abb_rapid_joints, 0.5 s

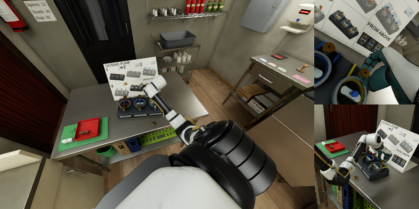R joints 17 23 96 5 -80 31, 513 -410 106, 1 1 -100, 86 -50 0, 18, tips 15 30 124, 24 62 125, 6 63 125, -10 42 56, -22 42 51. Torso joints 444. Base. Head -40 50. Camera 50 -54 682, 49 -41 -77, -64 -77 0
MoveAbsJ [16.9,23.0,96.0,4.8,-80.1,30.6], vmax, fine, tool0;
g_MoveTo 17.7;
Set_thumb [14.9,30.1,123.9];
Set_index [23.8,62.5,124.7];
Set_middle [5.7,63.1,125.1];
Set_ring [-10.3,41.9,56.4];
Set_little [-21.7,41.8,50.8];
Set_torso [444.0];
Set_base [0.0,0.0,0.0];
Set_head [-40.0,49.9];

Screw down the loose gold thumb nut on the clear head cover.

MoveAbsJ [34.2,9.1,69.4,-30.3,-102.1,83.5], vmax, fine, tool0;
g_MoveTo 2.9;
Set_thumb [17.8,55.7,114.3];
Set_index [21.9,51.7,120.9];
Set_middle [5.3,50.0,119.5];
Set_ring [-10.2,42.8,55.6];
Set_little [-21.3,41.9,50.5];
Set_base [-0.1,0.0,0.0];
